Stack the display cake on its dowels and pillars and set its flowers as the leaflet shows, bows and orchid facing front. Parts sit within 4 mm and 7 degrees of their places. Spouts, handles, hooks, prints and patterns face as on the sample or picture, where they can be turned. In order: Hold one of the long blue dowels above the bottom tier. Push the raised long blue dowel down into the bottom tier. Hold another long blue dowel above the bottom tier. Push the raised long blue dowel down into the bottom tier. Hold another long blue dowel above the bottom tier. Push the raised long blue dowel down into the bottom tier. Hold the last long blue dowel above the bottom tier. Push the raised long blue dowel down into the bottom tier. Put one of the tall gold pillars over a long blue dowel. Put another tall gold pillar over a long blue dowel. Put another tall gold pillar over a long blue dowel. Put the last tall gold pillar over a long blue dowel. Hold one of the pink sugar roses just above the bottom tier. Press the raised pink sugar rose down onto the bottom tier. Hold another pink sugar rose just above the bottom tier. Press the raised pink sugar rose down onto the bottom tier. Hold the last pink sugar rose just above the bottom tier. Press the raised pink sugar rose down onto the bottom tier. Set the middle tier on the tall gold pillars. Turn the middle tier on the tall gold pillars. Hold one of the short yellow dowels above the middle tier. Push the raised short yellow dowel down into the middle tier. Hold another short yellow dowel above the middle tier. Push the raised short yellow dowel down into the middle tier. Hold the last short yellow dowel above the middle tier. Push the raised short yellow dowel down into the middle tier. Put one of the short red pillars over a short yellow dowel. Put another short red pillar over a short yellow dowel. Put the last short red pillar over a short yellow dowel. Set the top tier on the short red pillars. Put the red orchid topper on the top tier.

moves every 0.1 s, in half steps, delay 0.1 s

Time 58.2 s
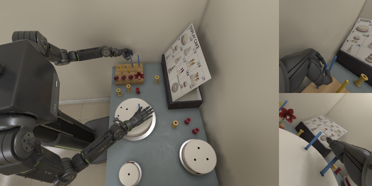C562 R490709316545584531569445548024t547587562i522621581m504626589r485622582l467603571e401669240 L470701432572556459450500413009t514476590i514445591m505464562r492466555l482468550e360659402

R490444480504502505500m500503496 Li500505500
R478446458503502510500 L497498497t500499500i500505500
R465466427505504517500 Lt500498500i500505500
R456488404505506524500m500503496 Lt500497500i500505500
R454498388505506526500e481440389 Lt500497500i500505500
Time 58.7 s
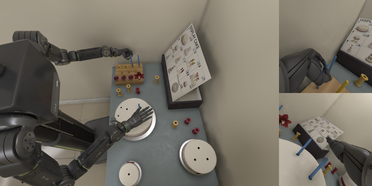C562 R487698310541585532572448546024t547587562i522621581m504626589r485622582l467603571e401666231 L470701432572556459450500413002t514473591i515452592m505464562r492466555l482468550e360659402

R457498385505506526500m500499500e485430390 Lt500501500i500501500
R465496400504504520500m500503497 Lt501498499i501502498
R475494420502502514500 Lt501495497i501505496m500500498r500500498l501499498
R486496452500502508500 Lt501493497i501506496m500500497
Rm500500499 Lr500500497
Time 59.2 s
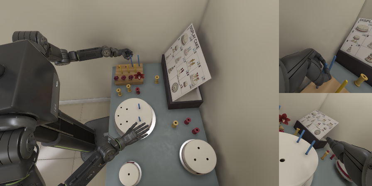C562 R479698288528590534581459542025t547587562i522621581m504627588r485622582l467603571e398653210 L470701432572556459450500413000t515471590i516455591m505464561r492466555l482467549e360659402

Rm500500499 Li501506498m500500497l500500498
Rm500500499 Li501504498r499500498
Rm500499500 Lt500498499i500502499m500500497r499500498l500500498
R498500499m500503496 Li500502499r500500498
Lm500499498r500499498l500499499
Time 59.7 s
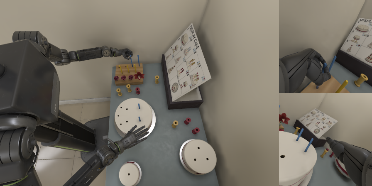C562 R478697285526591533582461541024t547587562i522621581m504625591r485622582l467603571e398651208 L470701432572556459450500413000t515470590i516456591m505464557r492466551l482467546e360659402

L496498499m500499500r500499499
hold
hold
hold
Lt501498500l501501500
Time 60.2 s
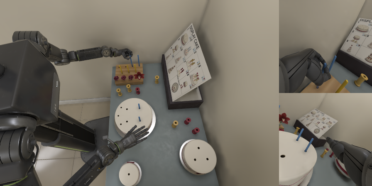C562 R478698285526591533582461541024t547587562i522621581m504626589r485622582l467603571e397651208 L470701432572556459450500413000t514470590i516456591m506463556r492465550l482466545e360659402

hold
hold
Ll501501500
Rm500499500 Lt500498499
Rm500503496
hold
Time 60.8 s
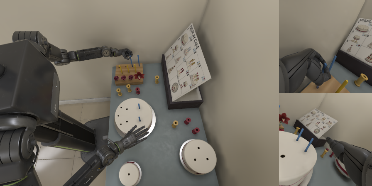C562 R478698285526591533582461541024t547587562i522621581m504625590r485622582l467603571e397651208 L470701432572557459450500413000t515471590i516456591m506463556r492465550l483467545e360659402

hold
Rm500503496
hold
Rm500499500
Rm500503497
hold
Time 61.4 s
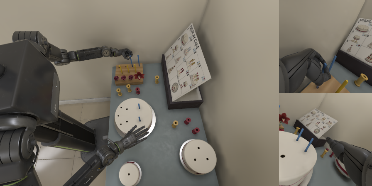C562 R478698285526591533582461541024t547587562i522621581m504625591r485622582l467603571e397651208 L470701432572557459450500413000t515471590i516456591m506463556r492465550l483467545e360659402

L498496499
Rm500500499 L498480499
Rm500500499 L498460499
Rm500500499 L498446501
Rm500499500 L496442495500502500500
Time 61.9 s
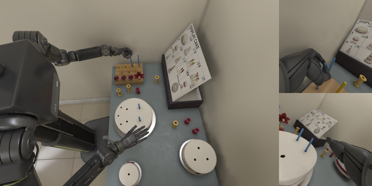C562 R478698285526591533582461541024t547587562i522621581m504626589r485622582l467603571e397651208 L470697432572556459450500413000t515471590i516456591m506463556r492465550l483467545e359659401

Rm500503496 L497440476500508500500
L498438449500514500500
L497440418500520500500
L495444395500524500500
L495448381499528498500
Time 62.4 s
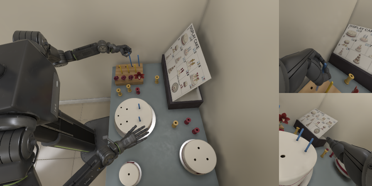C562 R478698285526591533582461541024t547587562i522621581m504626589r485622582l467603571e397651208 L469684423568557453443500418000t515471590i516456591m506463556r492465550l483467545e356659400

L496454374499532498500
L496458374499534498500
L495464373500536500500
L495468371498538501500
Rm500499500 L495474371498540501500
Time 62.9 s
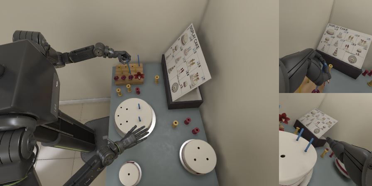C562 R478698285526591533582461541024t547587562i522621581m504626589r485622582l467603571e397651208 L469675396556557440426500432000t515471590i516456591m506463556r492465550l483467545e353659397

Rm500503496 L494478369498542501500
L494482369500544500500
L493486367500544500500
Rm500503496 L493490367500544500500
L493494367498544501500
